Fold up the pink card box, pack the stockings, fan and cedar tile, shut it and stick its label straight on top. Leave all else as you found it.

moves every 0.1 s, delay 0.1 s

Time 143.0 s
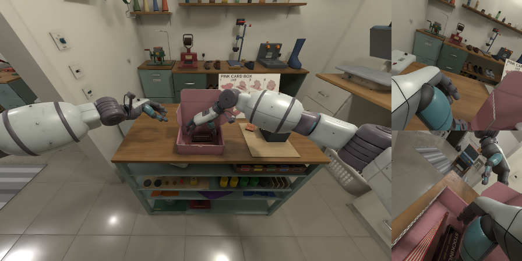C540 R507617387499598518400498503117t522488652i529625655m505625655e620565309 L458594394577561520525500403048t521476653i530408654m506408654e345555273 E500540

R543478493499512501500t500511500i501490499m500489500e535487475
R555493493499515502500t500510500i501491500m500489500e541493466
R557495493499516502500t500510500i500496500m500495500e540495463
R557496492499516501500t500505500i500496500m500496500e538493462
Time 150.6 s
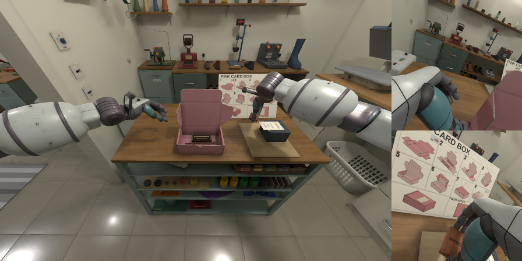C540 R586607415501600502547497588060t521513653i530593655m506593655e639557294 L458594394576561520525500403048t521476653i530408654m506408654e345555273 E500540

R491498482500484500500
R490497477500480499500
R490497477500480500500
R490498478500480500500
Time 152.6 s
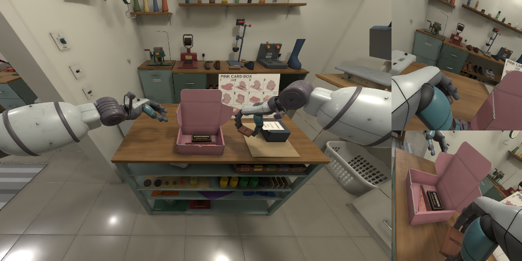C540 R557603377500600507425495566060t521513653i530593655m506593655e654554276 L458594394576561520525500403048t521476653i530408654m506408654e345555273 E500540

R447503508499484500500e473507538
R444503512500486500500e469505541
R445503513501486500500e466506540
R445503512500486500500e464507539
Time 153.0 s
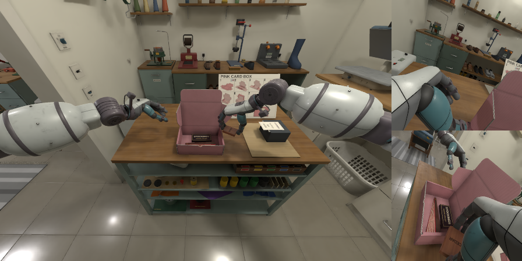C540 R535604380499600507412495548060t521513653i530593655m506593655e642557291 L458594394576561520525500403048t521476653i530408654m506408654e345555273 E500540

R445502512500487500500e461506538
R446505512501487500500e460507536
R451509512501488500500
R465522509500492500500
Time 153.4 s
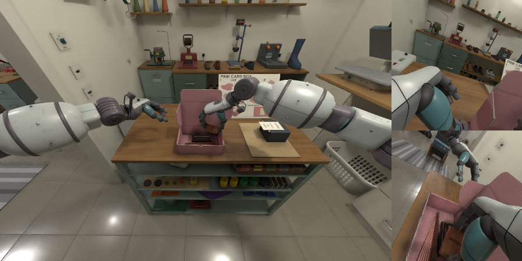C540 R516605384498600507406496533060t521513653i530593655m506593655e629559303 L458594394576561520525500403048t521476653i530408654m506408654e345555273 E500540

R480533507501495500500
R493540505501498500500
R499538503e495515499
R501528502
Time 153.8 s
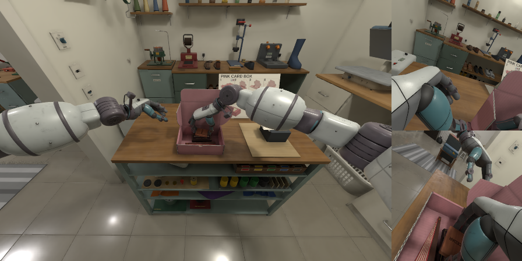C540 R505617387498600507403496524060t521513653i530593655m506593655e620566309 L458594394576561520525500403048t521476653i530408654m506408654e345555273 E500540

R500518500
R499513499
R500511500t501515499i499491499m500495499
R501509500t500505500i500497500m500498500
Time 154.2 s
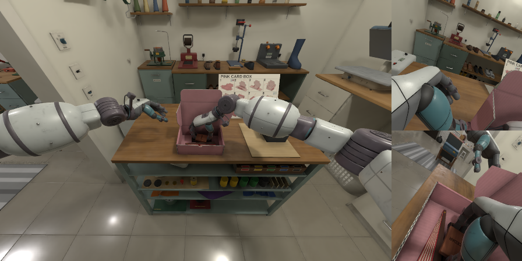C540 R505626388498600507403496524060t521513653i530593655m506593655e619570308 L458594394576561520525500403048t521476653i530408654m506408654e345555273 E500540

Rt500499500i500501500m500501500
hold
Rt501499500i500501500
Rt501499500m500501500
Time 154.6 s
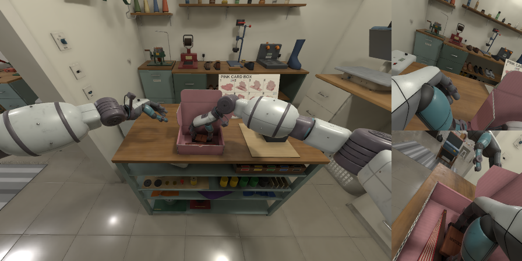C540 R505626388499600507403497524062t520512653i530594655m505595655e619570309 L458594394576561520525500403048t521476653i530408654m506408654e345555274 E500540

Rt501496500i500503500m500503500
Rt501493501i500510500m500509500
Ri500512500m500509500
Rt501492501m500506500
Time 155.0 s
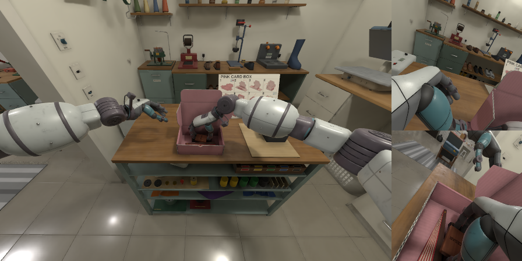C540 R505626388499600507403497524067t521512653i530598655m505599655e619570309 L458594394577561520525500403048t521476653i530408654m506408654e345555274 E500540

Ri500501500
Rt502492500
hold
Ri500499500
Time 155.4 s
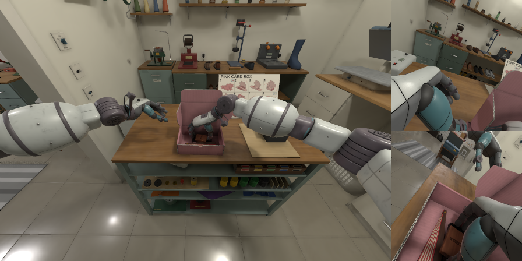C540 R505626388499600507403497524076t521509654i530605655m505605655e619570309 L458594394577561520525500403048t521476653i530408654m506408654e345555274 E500540

Rm500500499
Rt501495499
Rt501497500
Rt500504500 L502501502
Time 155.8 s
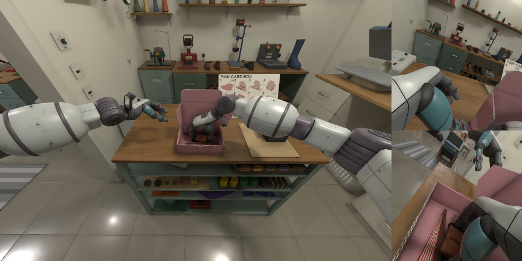C540 R505626388499600507403497524079t521506653i530605655m505605654e619570309 L458594394577561520525500403048t521476653i530408654m506408654e345555274 E500540

R502509500t500505500i500497500m500499500 L509503507499502500500
R501510500t500513500i500492500m500496500 L518506513498503501500
R501510501t501521499i500486499m501493499 L523507516498504501500e516497525
Rt502524499i500484499m501493499 L524507515498504501500t500499500i500501500m500501500
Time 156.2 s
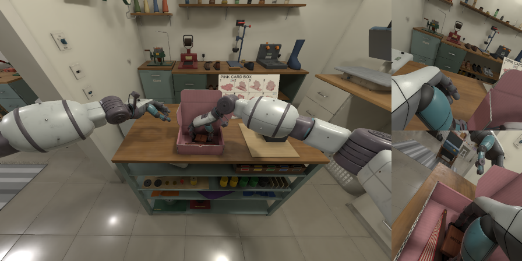C540 R505626388499600507403497525076t521507653i530605655m505602654e619570309 L462595397577562517522499402048t521476653i530408654m506408654e347555278 E500540

Ri500490499m500497500 L524505509
Rt501516499i500494499m500495500 L524504502499501500500t500497500
Rt500512500i500496500m500497501 L525503500499506500500t500495500i500504500m500504500
Rt500509500i500498500 L525501502499512500500t500495500i500505500
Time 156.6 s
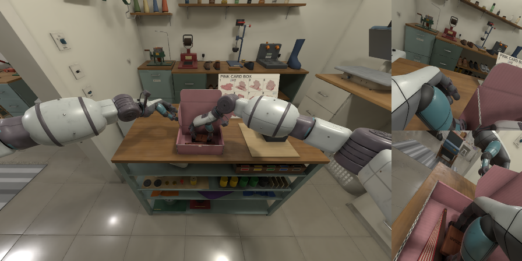C540 R506626388500600507403498525061t521514653i530594654m506596654e619569309 L472597399577562512518497402044t521474653i530409654m506409654e353555286 E500540

Rt500507500i500499500m500499500 L522499506500516499500i500505500m500504500
Rt501506500i500501500 L519498507500517499500t501497500i500502500m500501500e514499516
Rt500505500m500501500 L516497507500516499500t502490498i500505499m500503499
Ri500501500 L515497506500513499500t502487497i500507498m500504499
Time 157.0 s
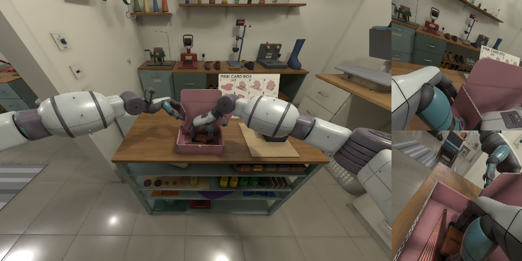C540 R506626388500600507403498525062t521513653i530595654m506596654e618569309 L481596400578562495496497400035t520469653i530414654m506413654e358553292 E500540

Rt500504500 L512495507501509499500t501494499i500503499m500502500
L509495507501506500500t501500500
Ri500501501 L504497506501503500500t501500501i500501501m500500501
Rt500503500 Lm500501500
